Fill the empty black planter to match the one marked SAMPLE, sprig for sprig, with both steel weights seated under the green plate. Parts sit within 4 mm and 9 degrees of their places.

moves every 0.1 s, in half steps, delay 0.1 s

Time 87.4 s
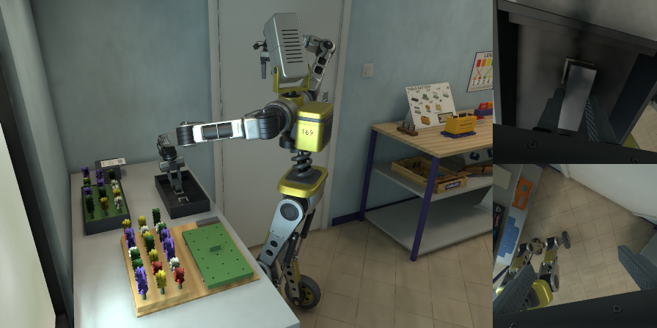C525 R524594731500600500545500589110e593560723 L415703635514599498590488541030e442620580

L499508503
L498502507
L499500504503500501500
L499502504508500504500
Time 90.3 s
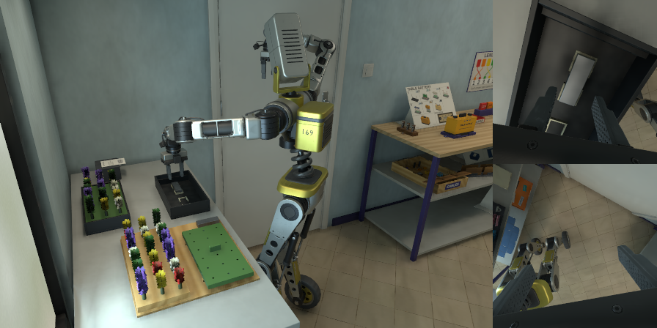C525 R524594731500600500545500589110e593560723 L415690634500600499582500557048e441614572

L530474450500462500500
L538488437499462498500
L542498429499462498500
L543500427500462500500
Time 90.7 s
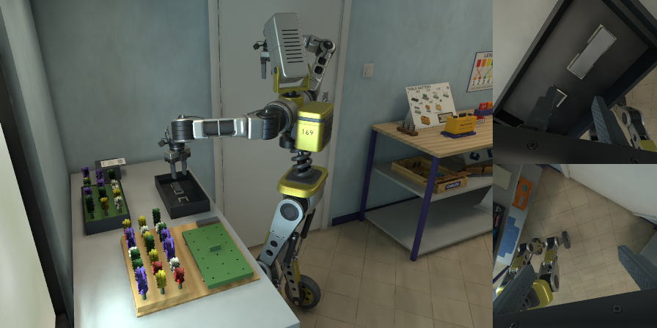C525 R524594731500600500545500589110e593560723 L422685622500600499562500578048e442608559

L543500427500462500500
L543500427500462500500
L543502427499462498500e535496427
L543502428499462498500e540494430
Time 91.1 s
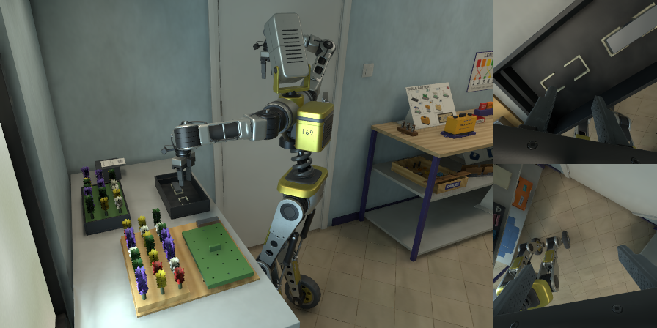C525 R524594731500600500545500589110e593560723 L431685605500600500537500593048e448608541

L543500428500462500500
L545500426500462500500
L545500426500462500500
L543500427500462500500
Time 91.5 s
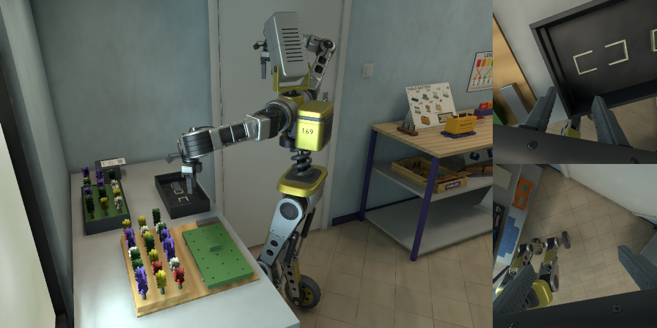C525 R525595731500600500545500589110e593560723 L441685589500600500508500600048e458607525

L543500427499462498500
L543502428499462498500
L541508433498464501500e580512450
L537514439498464501500e578512461
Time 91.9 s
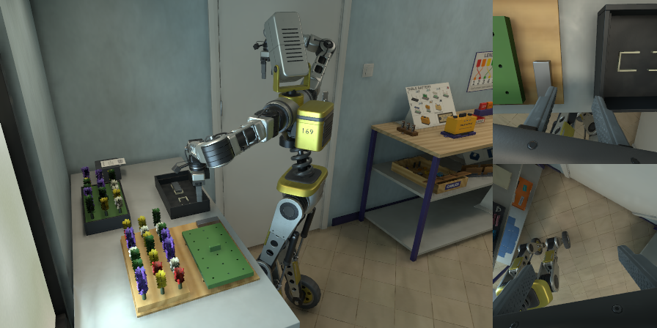C525 R525594731500600500545500589110e593560723 L450685573500600501479499598048e475609511

L531530447499470498500e562508471
L523548456500478500500
L517558469
L509554484500496500500
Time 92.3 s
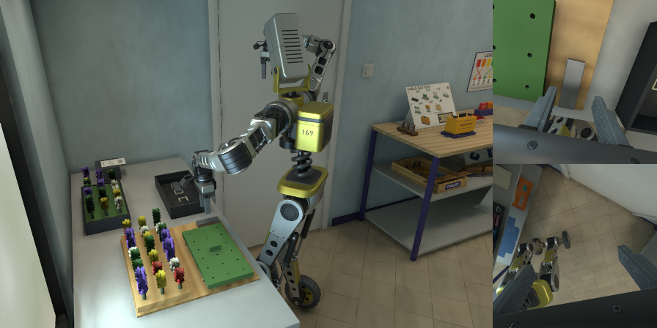C525 R525594731500600500545500589110e593560723 L457694562500600500460500592048e488610504

L503534495
L500512500
hold
hold
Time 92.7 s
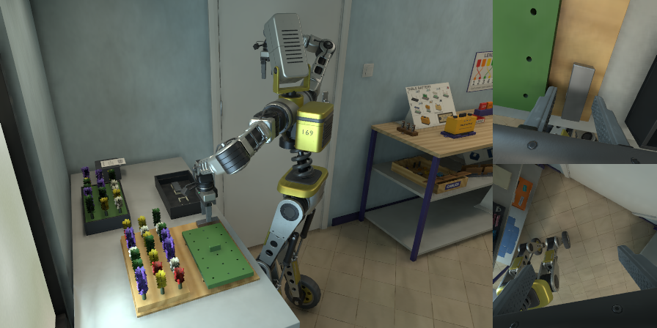C525 R524594731500600500545500589110e593560723 L457700561500600500459500591048e487610505

L502514506
L503526509
L504530507
L503526503
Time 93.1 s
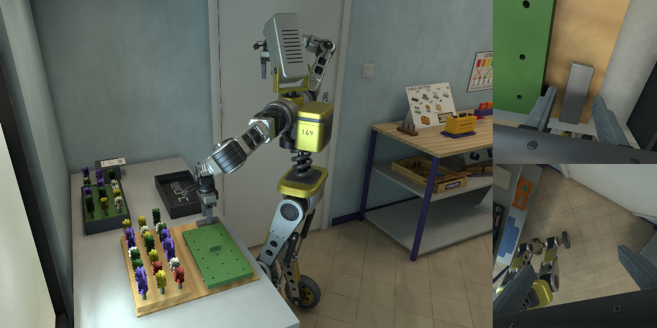C525 R524594731500600500545500589110e593560723 L458703562500600500459500591048e484611506

L501514502
L500504500
hold
L499500498500500500460
L500500500500500500460
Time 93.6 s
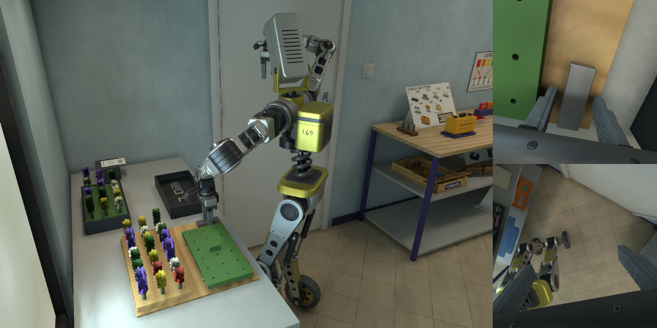C525 R525594731500600500545500589110e593560723 L458706563500600500459500591048e481611507

L500500500500500500460
L500500500500500500490
L500494500500502500490
L500472500500504500490
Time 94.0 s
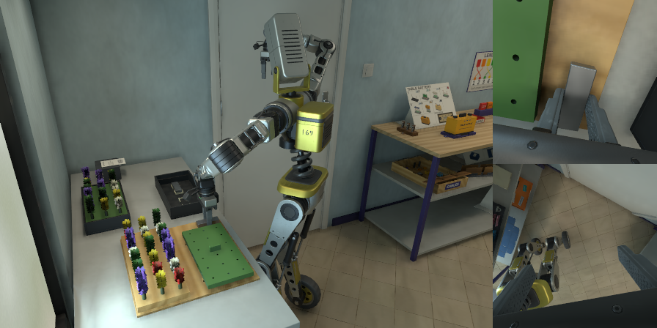C525 R524594731500600500545500589110e593560723 L458706562500600500459500591030e481611507

L499444503500508500500
L499426504502518499500
L496426508501530497500
L490442514501536497500
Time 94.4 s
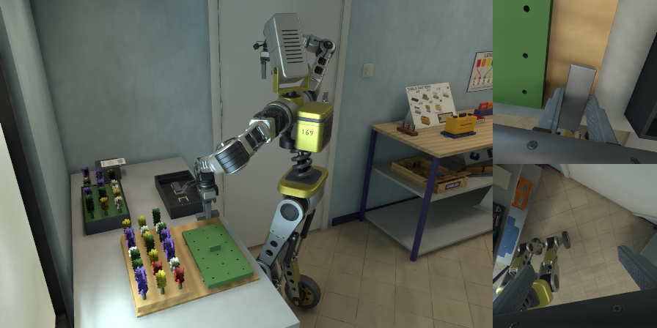C525 R524594731500600500545500589110e593560723 L458696563500600501466499594030e488610504

L484458522503536497500
L479472530503536497500
L472484537501534497500
L470492542501534497500
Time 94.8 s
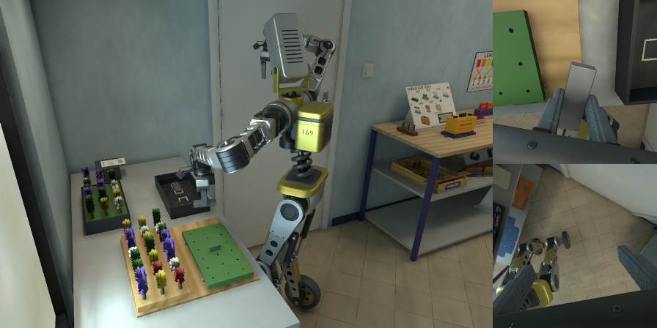C525 R524594731500600500545500589110e593560723 L455686567503600502493498600030e485610505

L468496544504536499500
L467498545504536499500
L467498547501536497500
L467498547501536497500
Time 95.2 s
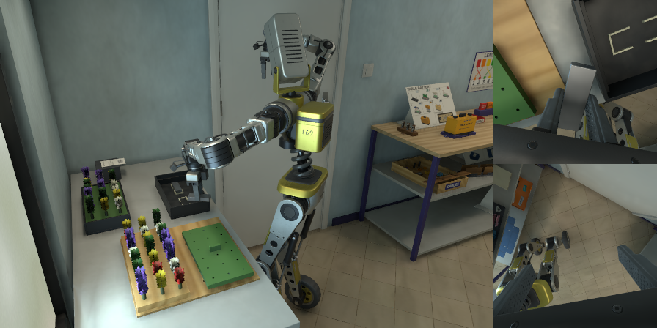C525 R524594731500600500545500589110e593560723 L448685577506600503520496598030e473610512

L467498545504536499500
L468498544504536499500
L468498544504536499500
L467496547501534497500
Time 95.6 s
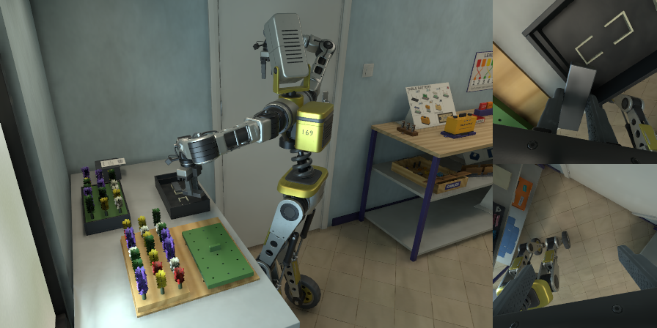C525 R524594731500600500545500589110e593560723 L441686587508600502547494588030e462610521

L467496545501534497500e458492550
L468498544504536499500e464496550
L470502542504536499500e469502546
L474510536501536497500
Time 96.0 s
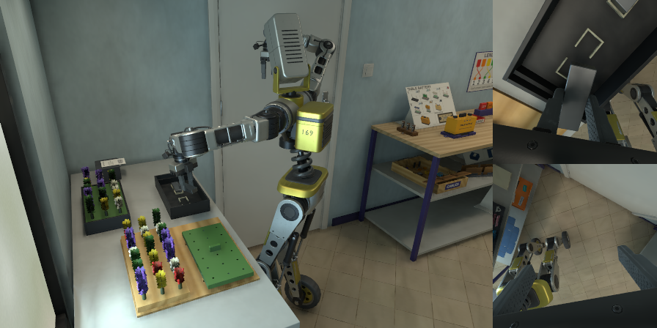C525 R524594731500600500545500589110e593560723 L434685597511599502569491572030e453610532

L476516529502534499500
L482532523502530499500
L487546517502526499500
L494550508502522499500
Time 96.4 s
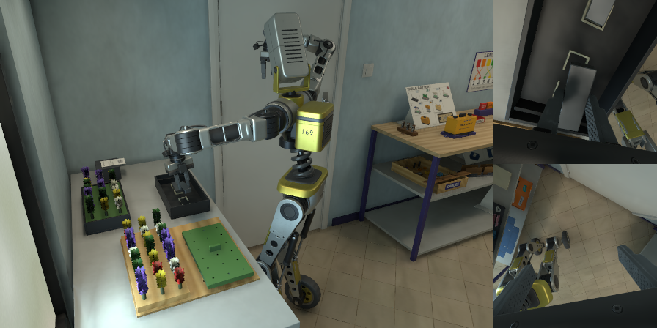C525 R524594731500600500545500589110e593560723 L429690604512599500585489552030e448612541

L499544503502516499500
L500524500
L500506500500502500500
hold
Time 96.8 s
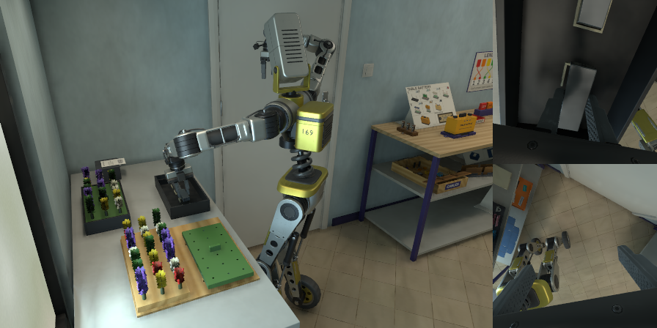C525 R524594731500600500545500589110e593560723 L428700605513599500590488541030e447616545

hold
L500496500
hold
hold
L502496499
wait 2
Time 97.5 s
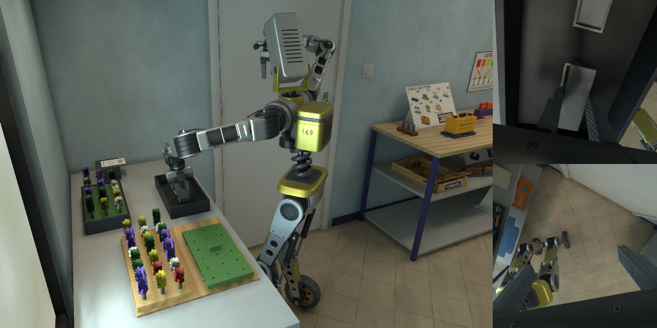C525 R524594731500600500545500589110e593560723 L428699605513599499591488541030e447616545

hold
L505508490
L511518482
L509520484499500498500
L503514495
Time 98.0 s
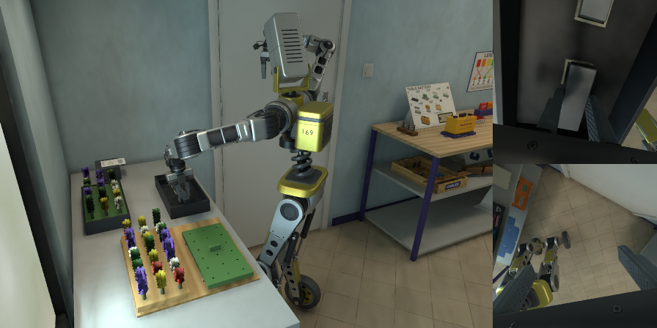C525 R524594731500600500545500589110e593560723 L429702603513599499591488541030e447617543

L499508503
L497502505
L499498504503500501500
L499500503506500504500
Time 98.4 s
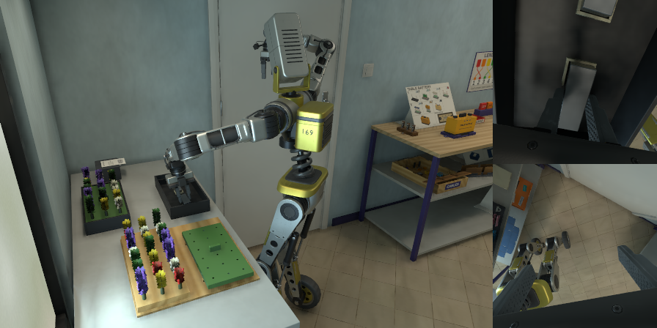C525 R524594731500600500545500589110e593560723 L429704603514599499590488541030e447618544

L499500503508500504500
L499500503508500504500
L496498501505500503500
L493498498
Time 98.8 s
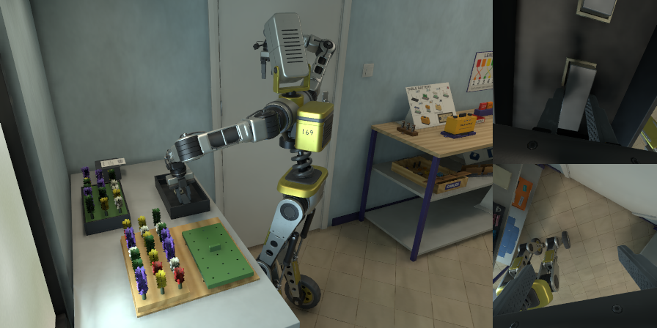C525 R524594731500600500545500589110e593560723 L429705603512599503591488541030e448618541

L496498499498500507500e498492501
L498500501496500514500e497490503
L498500501494500515500
L500502500494500513500
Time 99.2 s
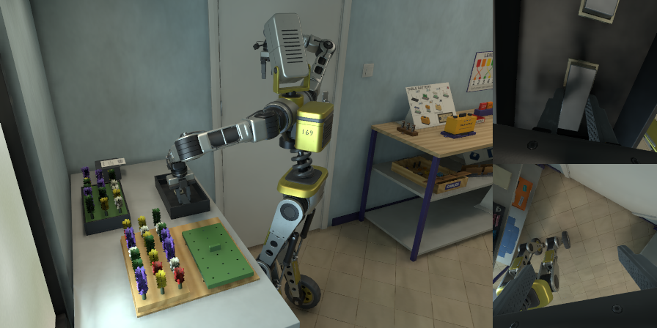C525 R525594731500600500545500589110e593560723 L429705602507600502591493541030e448617541

L501504502497500509500
L501506502
hold
hold
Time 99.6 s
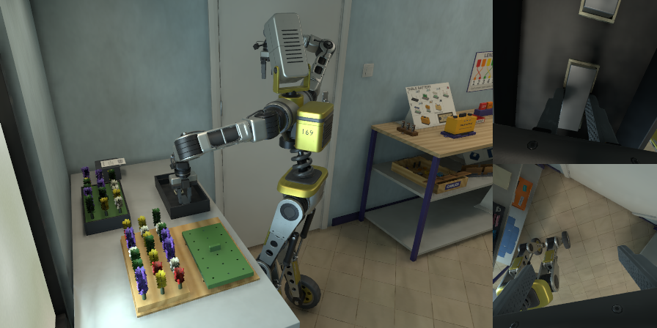C525 R524594731500600500545500589110e593560723 L429706603500600500591500541030e448617542

hold
L500498500
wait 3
L500500500500500500512
hold
hold
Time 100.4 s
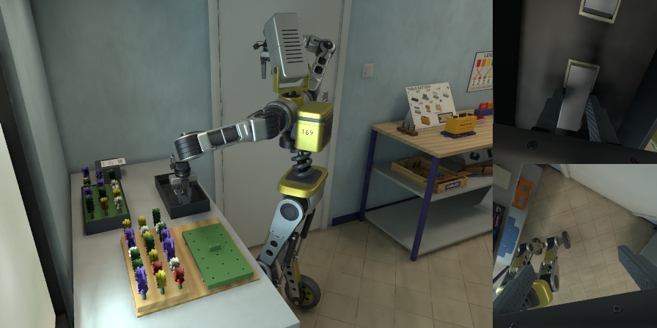C525 R524594731500600500545500589110e593560723 L429706603500600500591500541042e448617542

hold
L502490499500498500500
L502464499500494500500
L502440499500488500500
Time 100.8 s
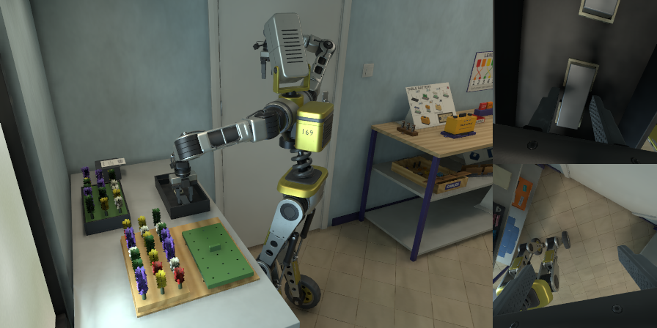C525 R524594731500600500545500589110e593560723 L429704603500600500591500542042e448617541

L503428495500476500500
L506428485500466500494
L515442470499462498500
L524462452499462498500
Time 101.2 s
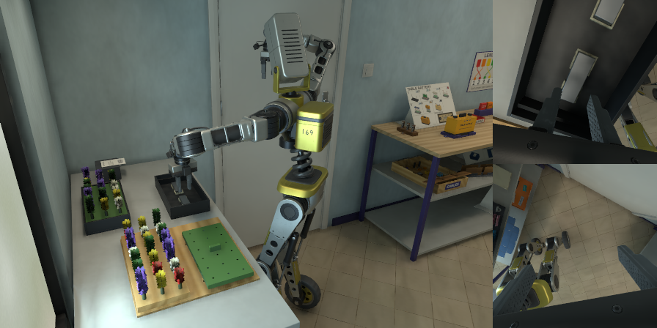C525 R524595731500600500545500589110e593560723 L430689600499600500581500559036e451612536

L530480433500464500500
L535492421500464500500
L540498417500464500500
L541502415500464500500
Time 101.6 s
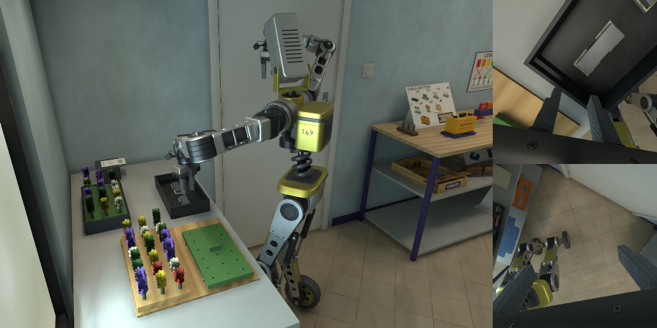C525 R524594731500600500545500589110e593560723 L437685585500600500560500580036e461610522

L541502415499464498500
L538500413499464498500
L538500413500462500500
L539500415500462500500e600498460
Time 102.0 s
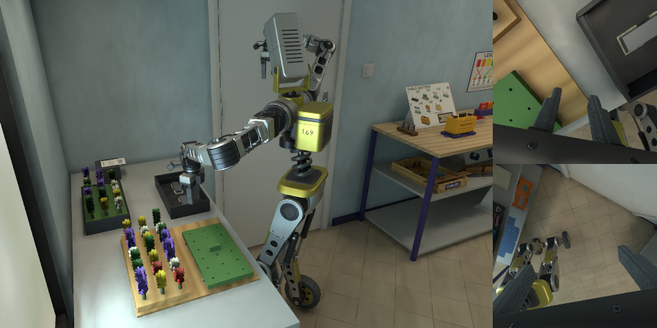C525 R524594731500600500545500589110e593560723 L446685566500600500536500593036e479609508

Re500502500 L541500415499464498500e601502468
L541500415499464498500e604498476
L539500415498464501500e601494485
L538502413498464501500e597494493
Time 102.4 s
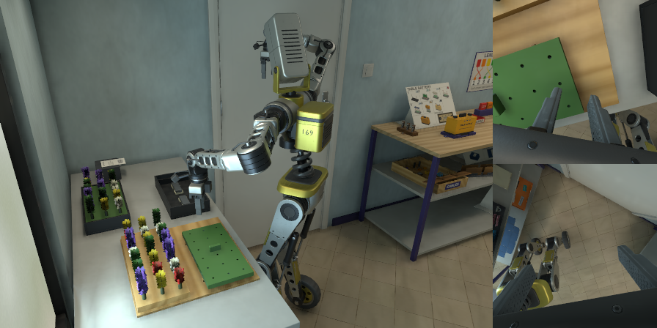C525 R524594731500600500545500589110e593560723 L455685547500600501508499600036e502609500

L538502413500464500500e592494498
L539500415499464498500e587494507
L538502418499464498500
L536506425500464500500
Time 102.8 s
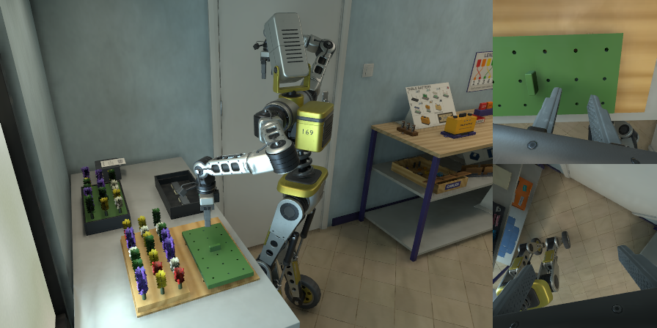C525 R525595731500600500545500589110e593560723 L463685528500600500480500598036e523607499

L531514435498468501500
L523524448498476501500
L514534466500486500500
L508534480500496500500e502514499
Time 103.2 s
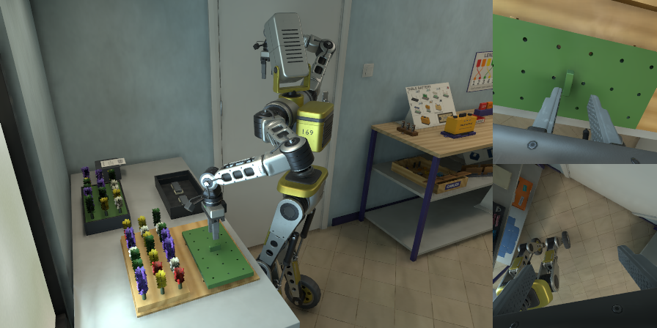C525 R525594731500600500545500589110e593560723 L469689514500600500460500591036e534606502

L504518492
hold
L500500500
hold
L500506500
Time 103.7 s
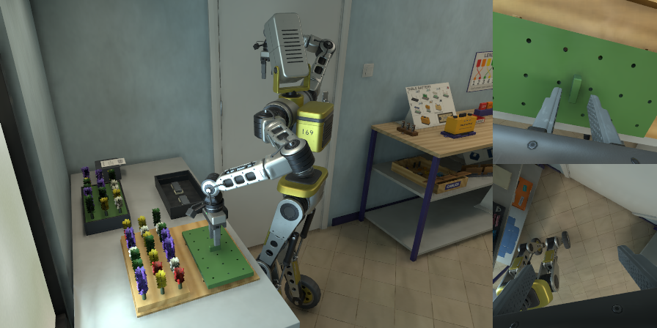C525 R525594731500600500545500589110e593560723 L470693513500600500459500591036e534608502

L498520501
L498532501
L498532501
L500524500
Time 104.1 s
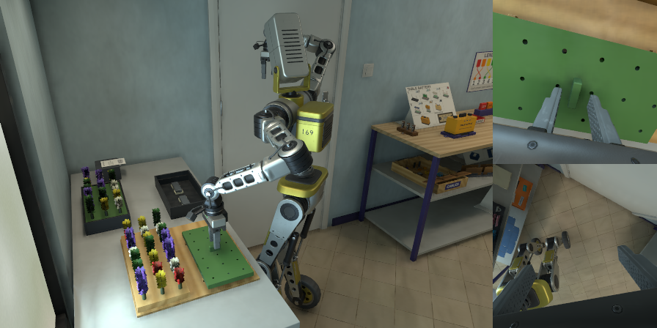C525 R525594731500600500545500589110e593560723 L469697513500600500459500591036e532609501

L500512500
hold
hold
L500500500500500500464
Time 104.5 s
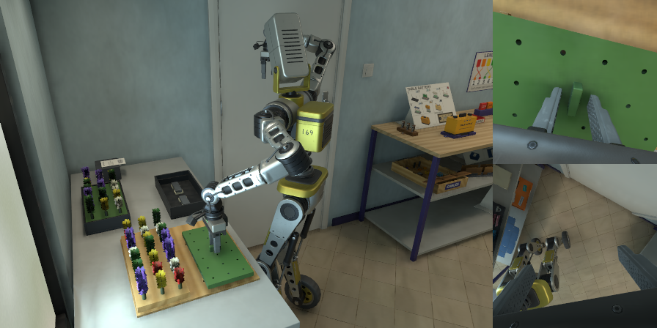C525 R525594731500600500545500589110e593560723 L469700513500600500459500591036e531609501

hold
hold
hold
L500488500
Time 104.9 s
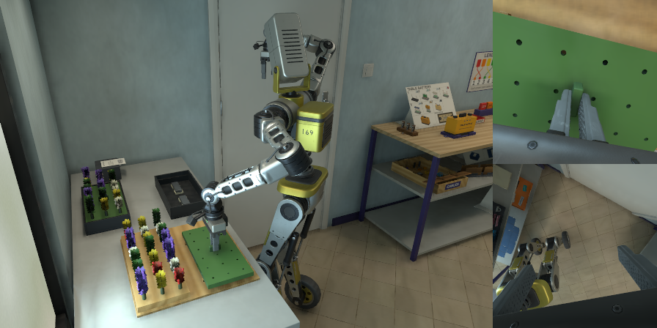C525 R525594731500600500545500589110e593560723 L469700513500600500459500591011e531609501

L500456500e520490504
L497428509e525486504
Re500498500 L489416529e509482503
L475428553499500498500e482486496
